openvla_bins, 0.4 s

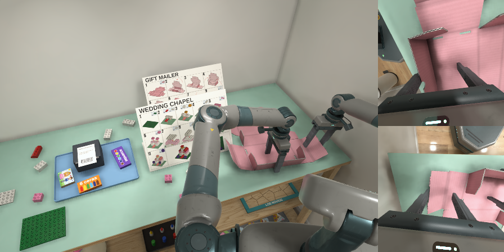R 603 88 1264, -17 72 67, -97 -1 -23, 73. L 388 161 1217, 2 75 66, -13 -65 75, 103. Base. Camera 987, -1 -72 -70

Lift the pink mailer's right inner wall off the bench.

116 123 121 129 130 126 143 128 128 128 128 128 128 207 128 128 128
